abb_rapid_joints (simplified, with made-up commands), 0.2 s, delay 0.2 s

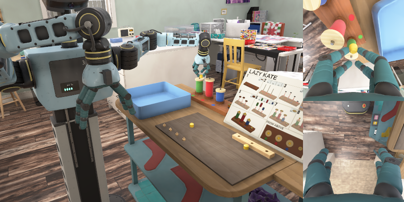R joints 120 13 -101 68 118 -97 -36, 508 -43 1154, 0 0 -100, 0 100 0, 112, tips 19 -66 131, 19 66 131, -19 66 131, -19 -66 131. L joints 80 134 -87 80 77 -89 6, -9 757 1006, -31 19 -93, -51 -86 0, 16, tips 18 15 131, 19 -17 131, -19 -11 129, -19 11 129. Torso joints 704. Base. Camera 1049 -229 1408, -80 48 -37, 53 85 -5
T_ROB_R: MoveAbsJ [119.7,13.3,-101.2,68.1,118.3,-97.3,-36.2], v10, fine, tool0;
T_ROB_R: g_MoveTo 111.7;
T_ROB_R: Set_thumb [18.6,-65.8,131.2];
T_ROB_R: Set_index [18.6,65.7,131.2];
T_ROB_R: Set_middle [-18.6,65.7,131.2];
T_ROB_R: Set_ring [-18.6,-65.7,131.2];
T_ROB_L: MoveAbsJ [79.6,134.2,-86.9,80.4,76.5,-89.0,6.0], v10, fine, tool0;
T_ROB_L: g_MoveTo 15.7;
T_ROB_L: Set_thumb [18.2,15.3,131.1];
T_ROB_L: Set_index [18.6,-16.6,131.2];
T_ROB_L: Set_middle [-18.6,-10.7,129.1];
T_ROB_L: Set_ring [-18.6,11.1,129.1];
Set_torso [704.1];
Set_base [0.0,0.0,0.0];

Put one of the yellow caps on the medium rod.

T_ROB_R: MoveAbsJ [119.7,13.3,-101.2,68.0,118.2,-97.4,-36.3], v10, fine, tool0;
T_ROB_L: MoveAbsJ [78.9,128.8,-86.6,58.7,76.7,-86.2,-7.1], v500, fine, tool0;
T_ROB_L: g_MoveTo 0.8;
T_ROB_L: Set_thumb [18.2,11.1,129.8];
T_ROB_L: Set_index [18.6,-10.2,128.5];
T_ROB_L: Set_middle [-18.6,-11.3,129.0];
T_ROB_L: Set_ring [-18.6,11.6,128.9];
Set_base [0.0,-0.1,0.0];
